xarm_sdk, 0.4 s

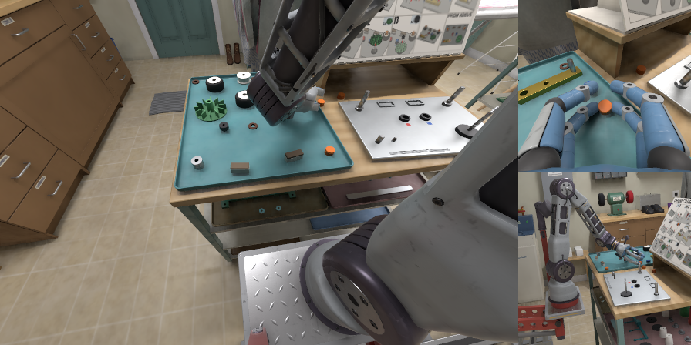R 768 -30 36, 71 -54 -45, -61 -80 1, 16, tips 18 -16 147, 18 16 146, -18 17 147, -18 -16 147. Base. Camera 318 179 317, 57 -9 -81, -16 -99 0
arm.set_servo_cartesian([767.9, -29.7, 36.1, 178.3, -63.1, -35.8])
arm.set_gripper_position(106)
arm.move_thumb(18.4, -15.9, 146.6)
arm.move_index(18.4, 15.8, 146.5)
arm.move_middle(-18.4, 16.6, 146.8)
arm.move_ring(-18.4, -16.3, 147.1)
base.move(0.0, 0.0, 0.0)

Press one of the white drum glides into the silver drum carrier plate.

arm.set_servo_cartesian([767.0, -29.9, 29.5, 178.3, -63.1, -35.8])
arm.set_gripper_position(107)
arm.move_thumb(18.4, -16.3, 146.1)
arm.move_index(18.4, 16.1, 147.0)
arm.move_middle(-18.4, 4.6, 142.8)
arm.move_ring(-18.4, -5.4, 143.7)
base.move(0.0, -0.1, 0.0)
